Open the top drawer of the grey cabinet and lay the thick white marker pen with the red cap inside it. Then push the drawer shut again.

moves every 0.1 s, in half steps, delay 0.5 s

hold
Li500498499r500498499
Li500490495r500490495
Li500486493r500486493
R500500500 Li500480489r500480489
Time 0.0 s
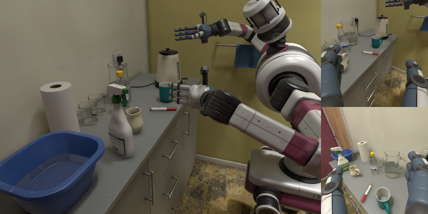C525 R525549562409510459459504591126t500425645i523574647m500574647r477574647e638560635 L523578447478519596598507521126t500576645i523426647m500426647r477426647e603590354

Li500485491r500485491
Li500487491r500487491
Li500491492r500491492
hold
Rt500501500i500499500m500499500r500499500 Lt500499500m500501500
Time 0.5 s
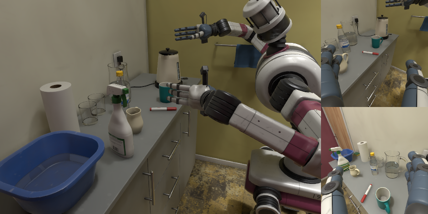C525 R525549562409510459459504591126t500425645i523574647m500574647r477574647e638560635 L523578447478519596598507521126t500576645i523416642m500426647r477416642e603590354

R501510492504500499500t500509500i500491500m500491500r500491500 L497502506498498498500t500491500m500509500
R503526480508498497500t500512500i500488500m500488500r500488500 L494504513497496495500t500488500m500512500
R503548466517496494500t500511500i500489500m500489500r500489500 L491508521495494495500t500489500m500511500
R503568452525494491500t500508499i500490499m500490499r500490499 L488508529493490493500t500491499m500511499
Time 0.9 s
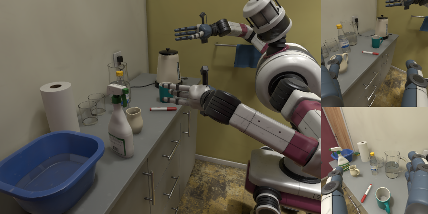C525 R525549562409510459459504591126t500425645i523574647m500574647r477574647e638560635 L523578446478519596598507521126t500576645i523400631m500426647r477400631e603590354

R506580442530492490500t500507499i500489499m500489499r500489499 L485512536491488489500t500492500m500511500
R506588438532490490500t500506500i500489500m500489500r500489500 L482516546488484486500t500493500m500511500
R504588438532490488500t500507500i500488500m500488500r500488500 L479520554484480484500t500494500m500512500
R505588436534492488500t500507500i500487500m500487500r500487500 L476522559482478481500t500493500m500512500
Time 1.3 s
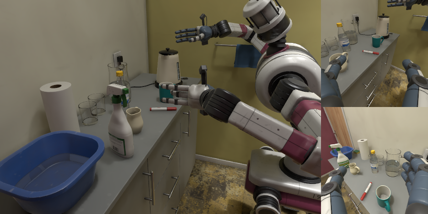C525 R526553559410513459458501591112t500434646i523564647m500564647r477564647e637560635 L522578448477521595597505523113t500567646i523398629m500436647r477398629e602589354

R507588436534492488500t500508500i500488500m500488500r500488500e425488472 L475522563482478481500t500493499m500512500
R505588436532492490500t500509500i500488500m500488500r500488500 L474524569482476481500t500492499m500512500
R504590438532492490500t500510499i500488500m500488500r500488500 L474524571482474481500t500491500m500512500
R505588436532492490500t500510500i500488500m500488500r500488500 L472522569483474479500t500491500m500512500
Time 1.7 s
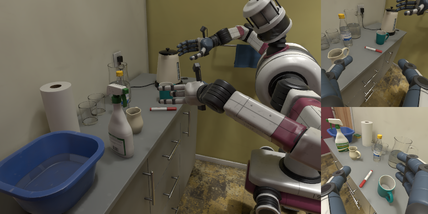C525 R527571547414529458452484586092t500441645i523551647m500551647r477551647e629558633 L519582457469531590595499532091t500558646i523398629m500449647r477398629e596583354

R507588436530492488500t500511500i500488500m500488500r500488500 L474524569483472479500t500490500m500511500
R504590438530492488500t500510500i500495500m500495500r500495500 L474526573480472481500t500491500m500505500
R502588438532492490500t500511500i500495500m500495500r500495500e410500421 L476528573480472483500t500489500m500504500
R502588438532492490500t500512500e413508413 L480528574482472483500t500488500
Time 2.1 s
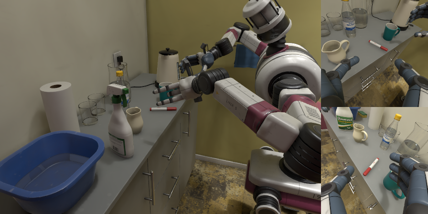C525 R528590533419545462446467577070t500449645i523537647m500537647r477537647e613555627 L513587471461547579587492548070t500550645i523398629m500463647r477398629e579578357

R502588438532492490500t500512500e418510404 L482530574482472481500t500488500
R502590438532490488500t500503500i500498500m500498500r500498500 L482530574482472481500t500498499i500500501m500505499r500500501
R500588439534490488500t500509498i500494499m500494499r500494499 L482528572480472483500t500492498i500501502m500515496r500501502
R496588441534492488500t500502499i500499500m500499500r500499500 L484526571480472483500t500497499i500500501m500503499r500500501
